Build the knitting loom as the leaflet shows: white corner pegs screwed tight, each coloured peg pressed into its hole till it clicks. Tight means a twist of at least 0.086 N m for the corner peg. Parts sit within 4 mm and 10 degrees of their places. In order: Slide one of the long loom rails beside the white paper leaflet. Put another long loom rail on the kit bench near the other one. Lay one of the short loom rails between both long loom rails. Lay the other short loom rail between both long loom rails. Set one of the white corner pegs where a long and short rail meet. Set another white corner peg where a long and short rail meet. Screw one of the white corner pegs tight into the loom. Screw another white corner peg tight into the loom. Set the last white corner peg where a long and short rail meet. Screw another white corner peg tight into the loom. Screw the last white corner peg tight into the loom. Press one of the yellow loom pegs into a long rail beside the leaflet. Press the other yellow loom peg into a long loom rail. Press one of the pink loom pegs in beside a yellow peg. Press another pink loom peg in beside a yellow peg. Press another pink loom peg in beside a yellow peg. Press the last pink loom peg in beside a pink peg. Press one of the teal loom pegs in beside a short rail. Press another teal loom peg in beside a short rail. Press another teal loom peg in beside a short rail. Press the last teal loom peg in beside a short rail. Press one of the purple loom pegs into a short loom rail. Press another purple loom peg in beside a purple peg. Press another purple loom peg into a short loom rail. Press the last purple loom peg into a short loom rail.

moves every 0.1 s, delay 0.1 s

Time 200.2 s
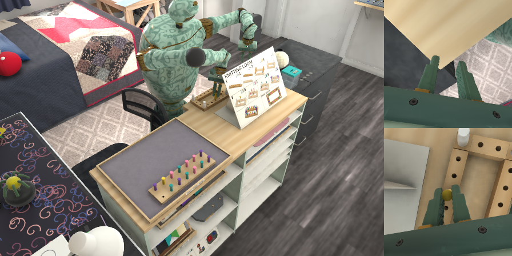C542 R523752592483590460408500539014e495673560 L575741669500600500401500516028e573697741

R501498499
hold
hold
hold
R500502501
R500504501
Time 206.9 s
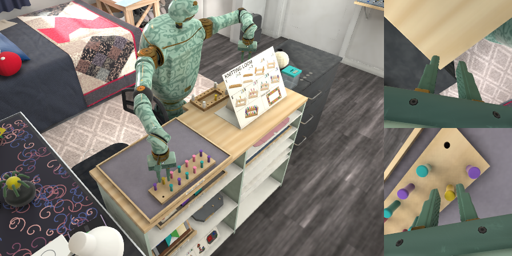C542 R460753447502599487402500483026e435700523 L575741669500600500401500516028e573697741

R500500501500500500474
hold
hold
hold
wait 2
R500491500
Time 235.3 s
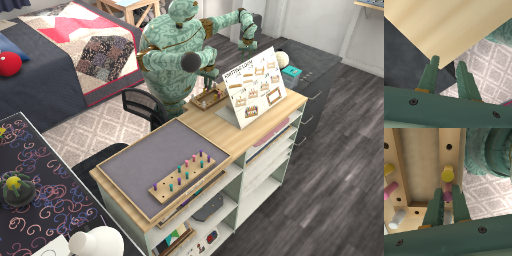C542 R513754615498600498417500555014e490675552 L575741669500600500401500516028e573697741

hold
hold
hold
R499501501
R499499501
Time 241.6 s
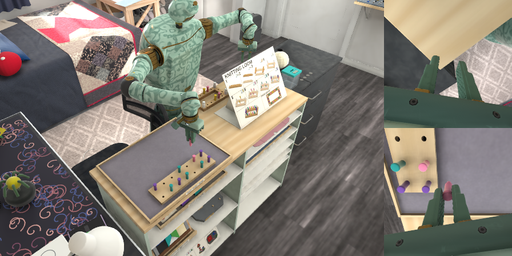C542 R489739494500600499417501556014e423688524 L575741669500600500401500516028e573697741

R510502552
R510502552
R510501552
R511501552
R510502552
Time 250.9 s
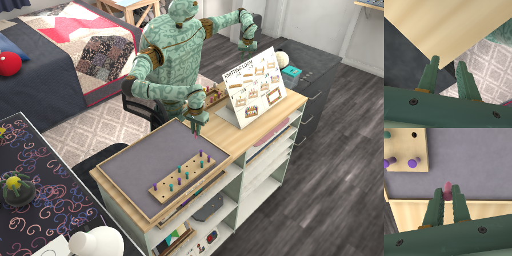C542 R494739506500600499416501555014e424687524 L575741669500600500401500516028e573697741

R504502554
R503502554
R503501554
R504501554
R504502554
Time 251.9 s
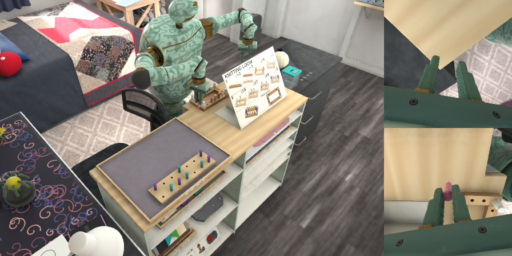C542 R499739564500600499416500555014e437678526 L575741669500600500401500516028e573697741

R503502555
R503502554
R503501554
R503503553
R502511545
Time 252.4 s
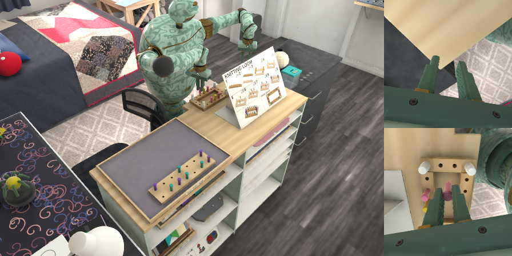C542 R501739593500600499416500555014e460669534 L575741669500600500401500516028e574697741

R502519534
R501521519
R500518507
R499511502
hold
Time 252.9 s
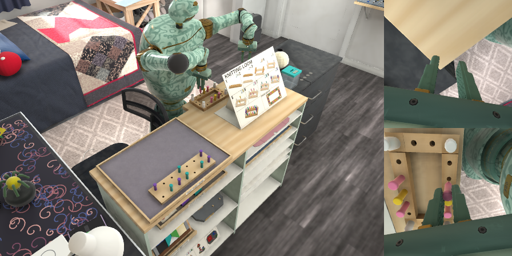C542 R502747605499600500416500555014e476670542 L575741669500600500401500516028e573697741

hold
hold
R499504500
R499506499
R499507499
R499507500
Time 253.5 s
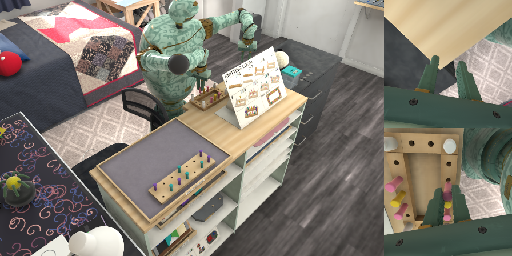C542 R502749605500600500416500555014e476671542 L575741669500600500401500516028e573697741

R499508500
R500511500
R500514500
R500516501
R500514500
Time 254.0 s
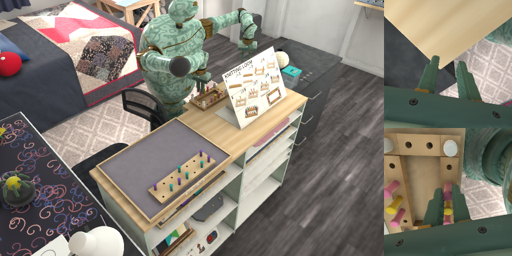C542 R502753605500600500416500555014e478674541 L575741669500600500401500516028e573697741

R500509500
R500504499
R500499500
R500498500
hold
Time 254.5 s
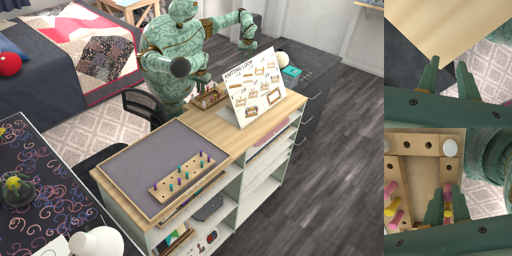C542 R502754605500600500416500555014e478675541 L575741669500600500401500516028e573697741

hold
R499500500
hold
R499502500
R500504500500500500512
R500504500
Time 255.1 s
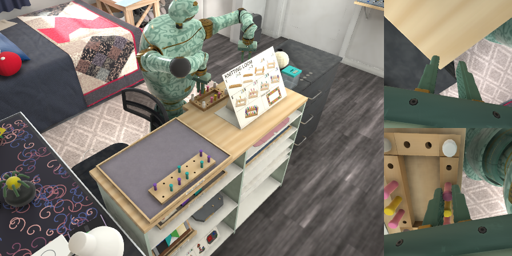C542 R502754605500600500416500555014e478674541 L575741669500600500401500516028e573697741

hold
hold
R499499501
R499491500
R499482497
R496479485499498500500
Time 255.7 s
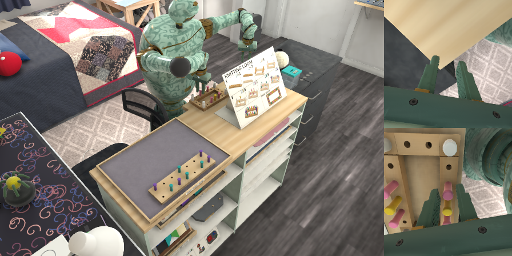C542 R502752605500600500416500555026e477673541 L575741669500600500401500516028e573697741

R494481470498495501500
R491490457498494502500
R489499448497493502500
R488502445496493501500
R488502445496493501500
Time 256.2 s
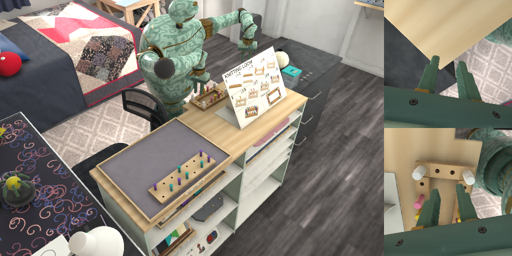C542 R498744584498600497411500546026e452673530 L575741669500600500401500516028e573697741

R488502445496493502500
R489502444496493502500
R489502444496492502500
R488502444496492501500
R488502444495493501500
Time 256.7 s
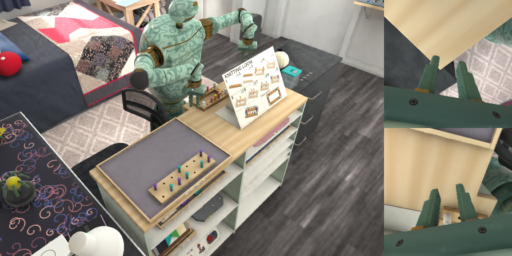C542 R492744557497600492406500534026e432680525 L575741669500600500401500516028e573697741

R488502444495493501500
R489502444496493501500
R489502444496493501500
R489502444495492501500
R488502444495492501500
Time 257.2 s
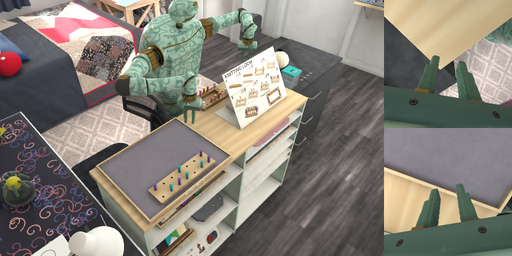C542 R485744524497599485402500519026e414689526 L575741669500600500401500516028e573697741

R489501444496493501500
R489501444496493500500
R489502444495493500500
R488502444495493500500
R488501444495492500500e503500499
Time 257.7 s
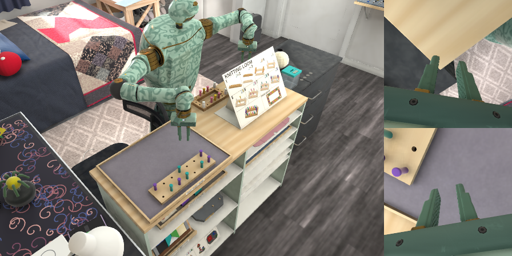C542 R479745493499598478400500505026e410693526 L575741669500600500401500516028e573697741

R489501444496492500503
R489501444496493500500
R489502444495493500500
R490502445495492500500
R489502446495492500500
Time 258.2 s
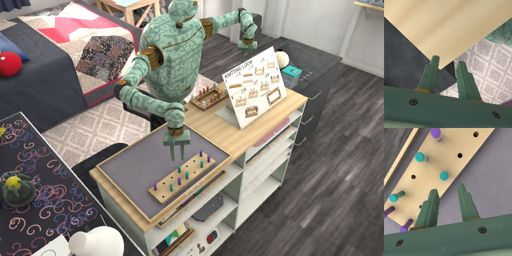C542 R474745466502596474400500492029e415693525 L575741669500600500401500516028e573697741

R490501450495493499500
R492501455496494499500
R494501466497496500500
R496502478497498500500
R497502488497499500500
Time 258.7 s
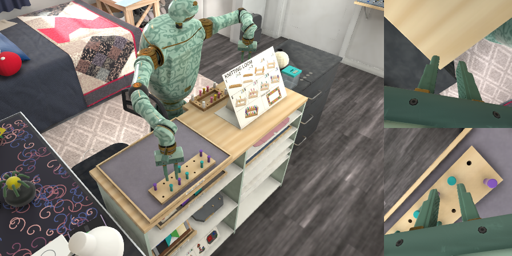C542 R469745441507595469402501480029e433696523 L575741669500600500401500516028e573697741

hold
hold
hold
hold
R500509500
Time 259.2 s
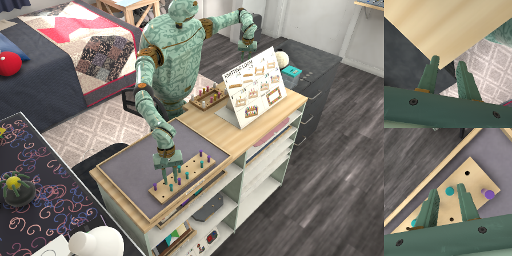C542 R468745438507594467402500479029e437696523 L575741669500600500401500516028e573697741

R500517500
R500519500
R500517500
R500510500500500500500
hold
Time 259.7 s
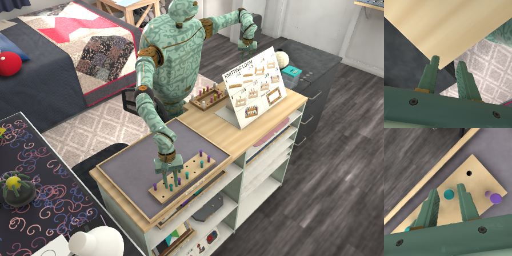C542 R468752438507594467402500479029e437699523 L575741669500600500401500516028e573697741

hold
R500500501500500500471
hold
hold
hold
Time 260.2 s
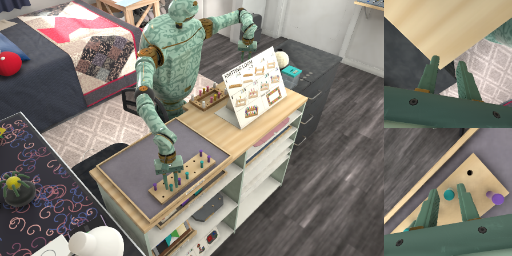C542 R468753438507594467402500479029e437700523 L575741669500600500401500516028e573697741

hold
hold
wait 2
R500491500
R500480501
R502470509500501500500e485481499
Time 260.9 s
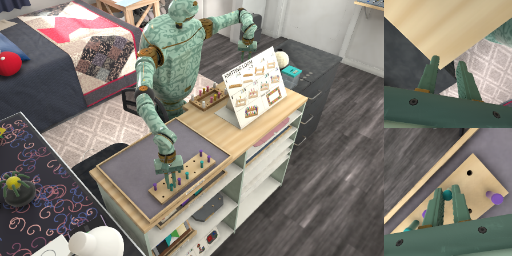C542 R468751438507594467402500479014e437699523 L575741669500600500401500516028e573697741

R504467518500502500500e473479500
R506478531500504500500e463485502
R509491543501507500500
R511499550501508500500
R512501553501507500500
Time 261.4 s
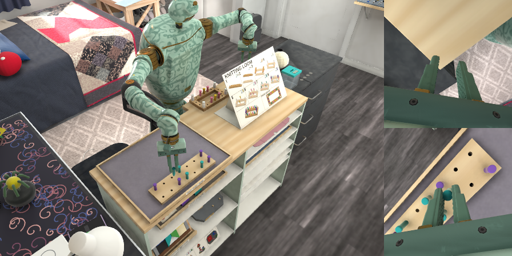C542 R472738453504594466401500487014e418692525 L575741669500600500401500516028e573697741

R512501554502507500500
R512502554502508500500
R513502553501508500500
R513502553501508500500
R513502554502508500500e503490500
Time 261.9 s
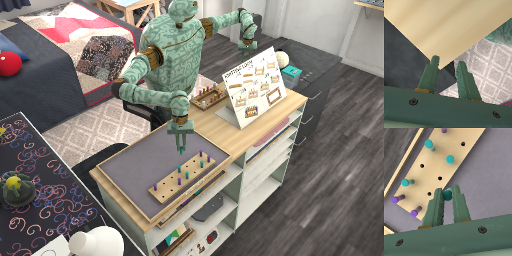C542 R480738482500594465400500502014e412691526 L575741669500600500401500516028e573697741

R513502554502508500500
R513502554501508500500
R512503554501508501500
R513502554501508501500
R513501554501508500500
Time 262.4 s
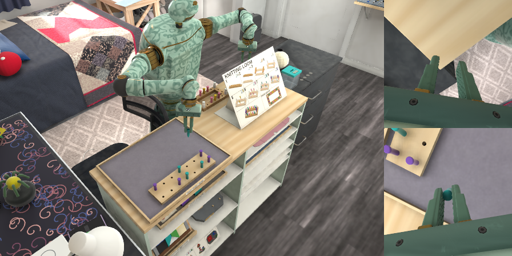C542 R486738509495594466401500515014e416687526 L575741669500600500401500516028e573697741

R513501554501508500500
R513502554502508500500e535476503
R515502554502507500500
R516502554501507501500
R518502553501506501500
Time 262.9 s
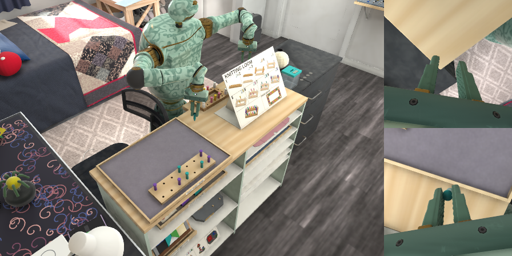C542 R495738540490594467405500531014e439674527 L575741669500600500401500516028e573696741

R521502552501505500500
R523502551501504500500
R525501550502503500500
R528501549502503499500
R530502548
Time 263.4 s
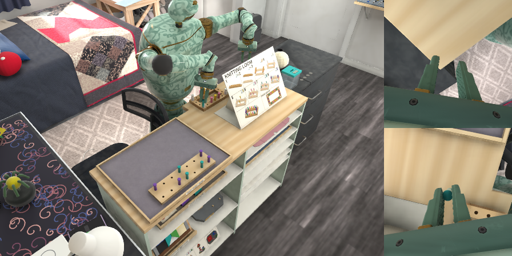C542 R507738567487594469408500538014e467665539 L575741669500600500401500516028e573696741

R531502547
R532501546501500500500
R533501545
R533502544
R528509539
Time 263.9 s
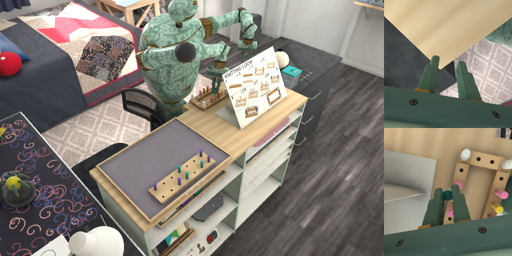C542 R523738589486594469408499540014e486663555 L575741669500600500401500516028e573696741

R522518531
R514522519
R506521508
R501514503
hold
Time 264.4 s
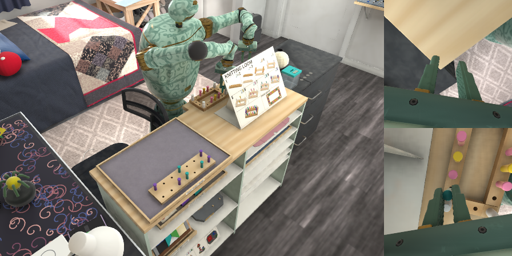C542 R534746602486594469408500540014e498669568 L575741669500600500401500516028e573696741

hold
hold
R500505499
R500509499
R500511499
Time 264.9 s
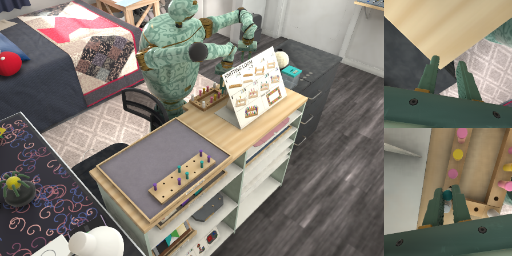C542 R534748602487594469408500539014e498671567 L575741669500600500401500516028e573696741

R499512500e502509497
R499514500e503511498
R499516500e502507499
R499513500e501506498
Re500503498
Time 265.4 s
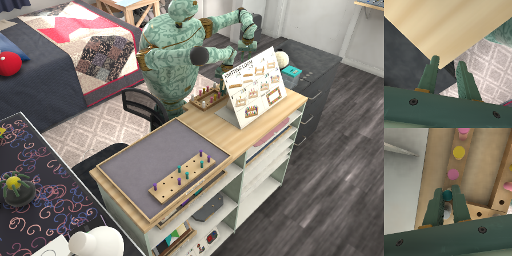C542 R534753602487594469408500539014e500675567 L575741669500600500401500516028e573697741

R499503500
R499498500
R499497500
hold
hold
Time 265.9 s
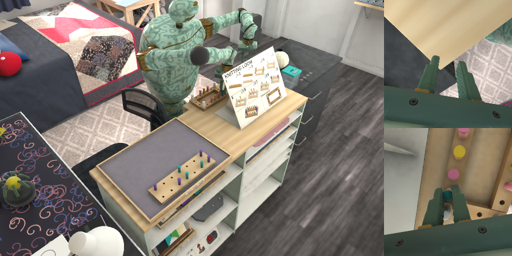C542 R534753602487594469408500539014e499675566 L575741669500600500401500516028e573697741

hold
R500503500
R500504500500500500512
R499503500
hold
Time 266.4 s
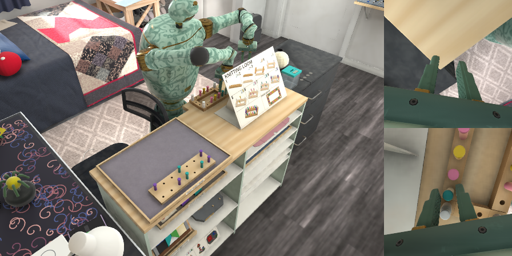C542 R534753602487594469408500539026e499675567 L575741669500600500401500516028e573697741

hold
R500499500
R500492501
R498483499
R492479489501497500500
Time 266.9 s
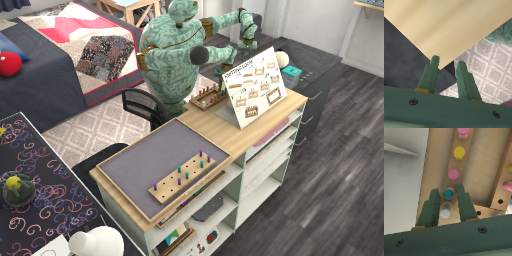C542 R534749602487594469408500539026e498672566 L575741669500600500401500516028e573697741

R485480478502493499500
R477489467502490499500
R473497460503488499500
R471501457503487500500
R471502456503486500500
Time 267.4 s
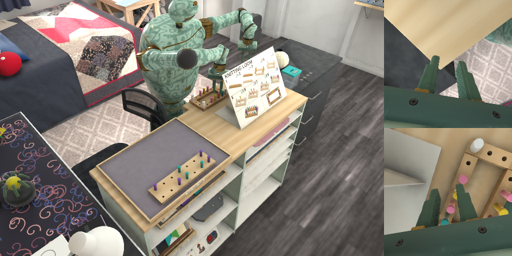C542 R521744584494596473402500521026e481670545 L575741669500600500401500516028e573697741

R473502455503487500500
R475502454502489500500
R477502453502490500500
R478502452502490501500
R481502451501492501500
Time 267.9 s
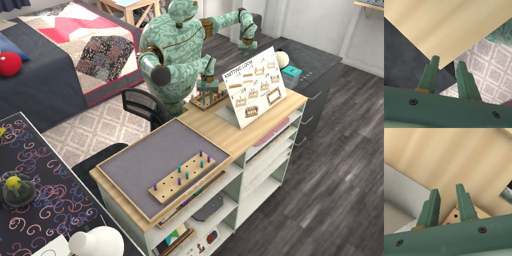C542 R508744559500598478400500499026e451680527 L575741669500600500401500516028e573697741

R483502450501493500500
R485502449501494500500
R487502449501495501500
R489501449500496501500
R490501448500496500500
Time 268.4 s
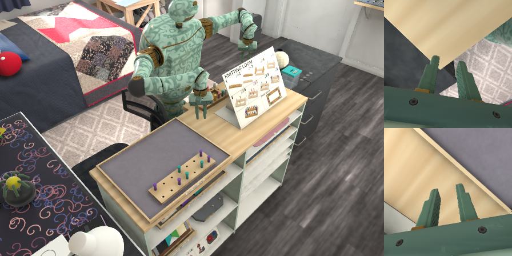C542 R501744534502598481401500488026e432687524 L575741669500600500401500516028e573697741

R490502448500496500500
R490502448500496500500
R490501449500496500500
R490502449500496500500
R490502448500496500500
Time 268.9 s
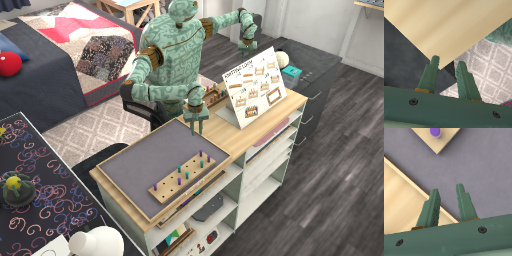C542 R494744503503599483402500480026e421693524 L575741669500600500401500516028e573697741

R490501448500496500503
R491501449500496500500
R491501449500497500500
R492502449500497500500
R492502449500496500500
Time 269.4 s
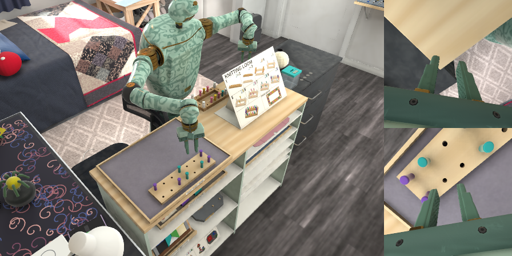C542 R489745477504599486404500473029e424695523 L575741669500600500401500516028e573697741

R492502454500496500500
R493501461500497500500
R496501471499498500500
R498501480
R499501490499499500500
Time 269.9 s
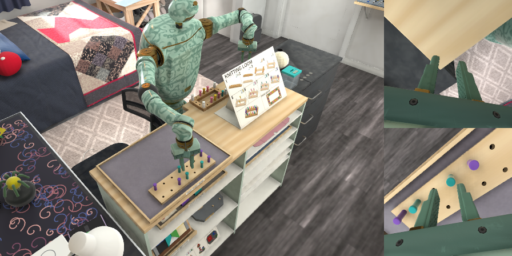C542 R484745456505599488405500467029e442696523 L575741669500600500401500516028e573697741

R501501497
hold
hold
hold
hold
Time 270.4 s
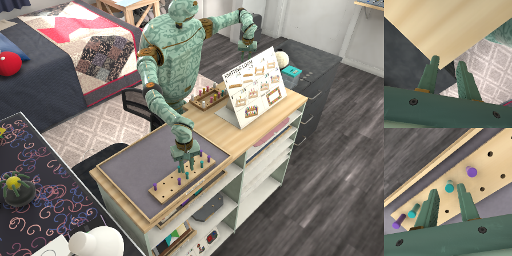C542 R485745454505599487406500467029e446696524 L575741669500600500401500516028e573697741

hold
R501500501
hold
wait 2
R499509500
R499518500
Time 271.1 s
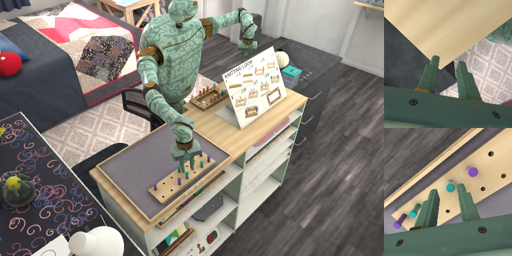C542 R485746454505599487406500467029e446697524 L575741669500600500401500516028e573697741

R498520500
R498516500
R499509500
hold
hold
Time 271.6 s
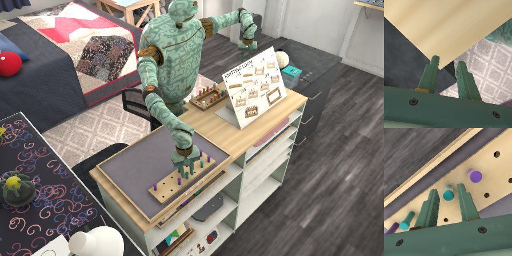C542 R484753454505599487406500467029e446700524 L575741669500600500401500516028e573697741

R500501500500500500471
hold
hold
hold
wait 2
R499491501
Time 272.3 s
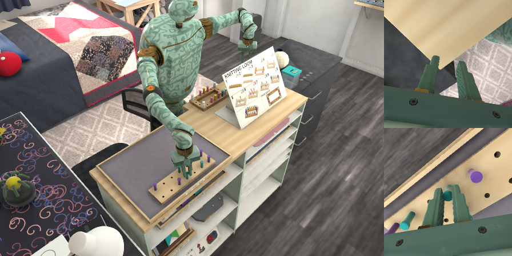C542 R484753454505599487406500467014e446700524 L575741669500600500401500516028e573697741

R500480502
R501470509500502500500e487482498
R503467519500504500500
R505478534500506500500
R508492546501509500500
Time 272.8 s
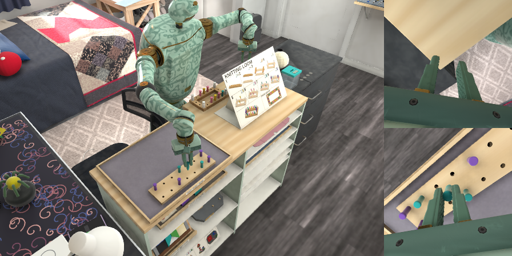C542 R486740460504599486404500471014e439694523 L575741669500600500401500516028e573697741

R509499552501510500500
R509501555502510500500
R509501555502510500500
R509501555502511500500e492491501
R510502555501511500500e497489501
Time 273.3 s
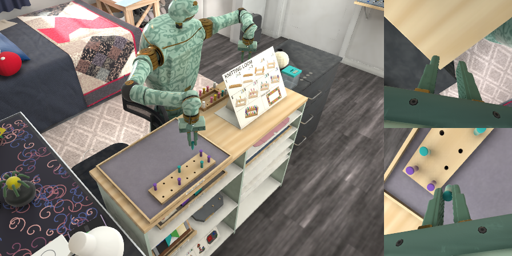C542 R491739488502599485401500489014e424693524 L575741669500600500401500516028e573697741

R510502555501510500500
R510501555502510500500
R509501555502511500500
R510501555501510501500
R510502555501509501500
